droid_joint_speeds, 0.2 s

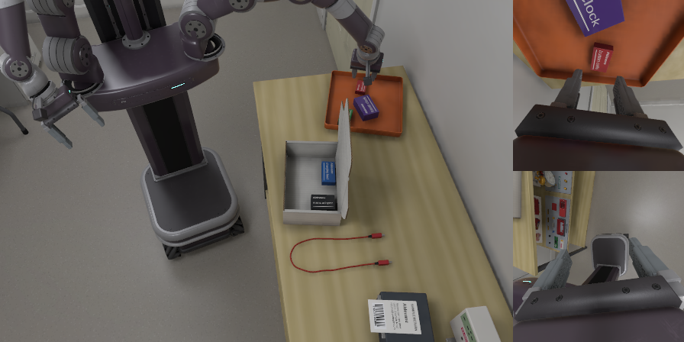R joints 32 -15 14 146 42 38 109, 270 -209 257, 28 32 -91, 12 -95 -29, 94. L joints 63 55 15 68 -31 42 102, 225 685 78, -28 22 -94, -62 -79 0, 52. Torso joints 727. Base. Camera 1128 -5 1115, -54 17 -83, 36 93 -5

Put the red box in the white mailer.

[-0.03, -0.01, -0.01, 0.01, 0.00, -0.01, 0.02, 0.00, 0.00, 0.02, -0.01, -0.02, 0.01, 0.01, -0.01, 0.45, 0.000, 0.000, 0.000, 0.00]
